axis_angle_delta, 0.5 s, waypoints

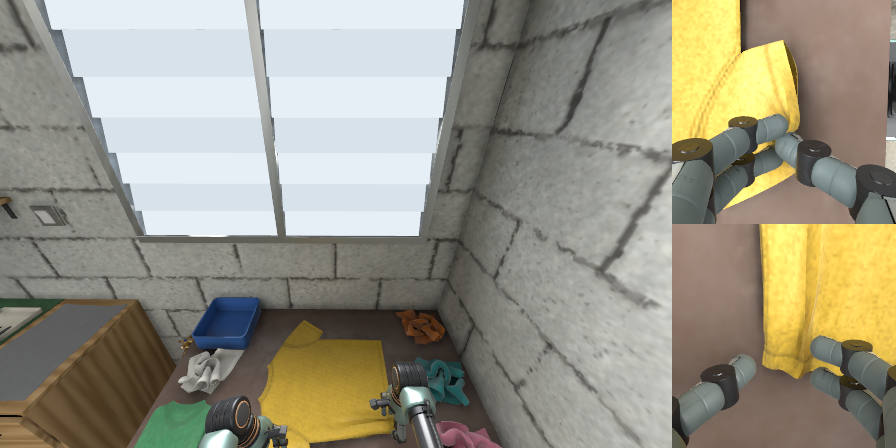R 459 -164 43, 0 8 -100, 99 16 2, 35, tips 0 -27 145, 12 25 146, -12 25 146. L 381 151 51, 0 -37 -93, -100 0 0, 0, tips 0 3 141, 12 -6 145, -12 -7 145. Base. Head 0 28. Camera 144 0 880, 88 0 -47, 0 -100 0

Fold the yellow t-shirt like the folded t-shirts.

right position: 0.0 -0.1 0.0; rotation: -0.09 0.99 -0.07 0.1; gripper: 4.0; thumb: 0.0 -0.2 0.0; index: 0.0 0.3 0.0; middle: 0.0 0.3 0.0
left position: 0.1 -0.8 0.0; rotation: 0.67 -0.20 -0.71 0.2; thumb: 0.0 -2.1 -1.3; index: 0.0 2.0 -1.1; middle: 0.0 2.0 -1.0
base: 0.0 0.5 0.0
head: 0.0 0.1
